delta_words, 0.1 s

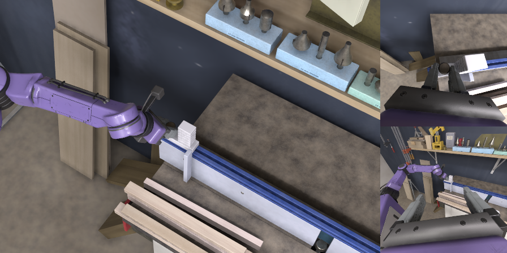R -115 978 308, 10 33 94, 99 -14 -5, 94. L -33 1291 837, 48 78 41, 65 0 -76, 28. Camera 2422, 2 84 55, 100 -2 0

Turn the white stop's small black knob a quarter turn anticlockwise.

R left 1 L right 0 ccw 1 close 15
